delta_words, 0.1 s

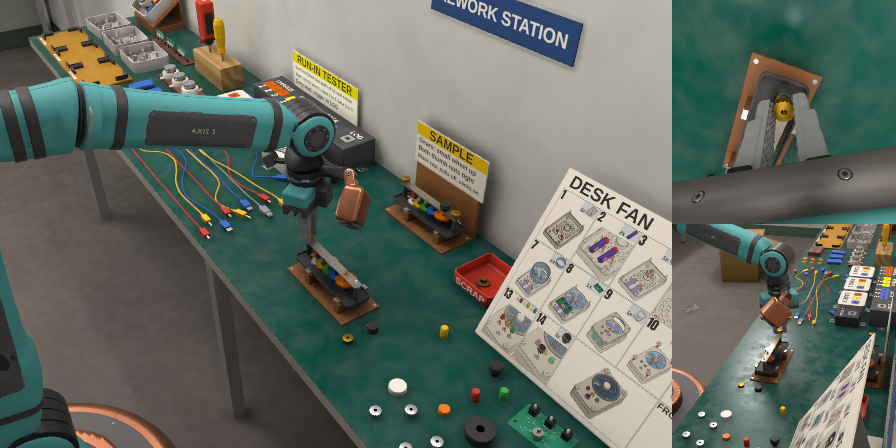R -53 754 984, 0 100 0, 39 0 92, 17. Camera 1639, 0 60 80, 100 0 0

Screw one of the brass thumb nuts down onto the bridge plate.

R down 1 cw 36 close 17
